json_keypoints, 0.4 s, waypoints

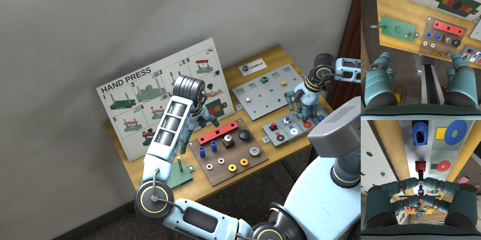R 391 -250 39, 9 36 -93, -97 24 0, 7, tips 19 -11 109, 19 12 109, -19 11 108, -19 -10 108. L 465 120 244, 0 0 -100, 0 -100 0, 112, tips 19 66 131, 19 -66 131, -19 -66 131, -19 66 131. Base. Camera -139 514 1458, 47 -27 -84, -64 -77 -11
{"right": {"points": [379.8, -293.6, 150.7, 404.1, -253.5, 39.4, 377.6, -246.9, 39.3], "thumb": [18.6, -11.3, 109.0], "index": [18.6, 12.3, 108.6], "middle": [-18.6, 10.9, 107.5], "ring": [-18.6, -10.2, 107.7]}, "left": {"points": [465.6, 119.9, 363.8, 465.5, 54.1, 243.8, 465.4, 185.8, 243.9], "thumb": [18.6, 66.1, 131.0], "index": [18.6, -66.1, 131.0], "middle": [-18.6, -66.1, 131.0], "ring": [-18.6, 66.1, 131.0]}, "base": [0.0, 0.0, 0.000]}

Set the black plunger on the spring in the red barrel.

{"right": {"points": [379.8, -293.2, 140.1, 400.6, -252.3, 28.7, 381.2, -247.5, 28.7], "thumb": [18.6, -9.8, 107.4], "index": [18.6, 9.8, 107.1], "middle": [-18.6, 11.5, 107.6], "ring": [-18.6, -10.2, 108.1]}, "left": {"points": [465.7, 120.0, 363.7, 465.7, 54.1, 243.7, 465.5, 185.8, 243.7]}, "base": [-0.1, 0.0, 0.000]}
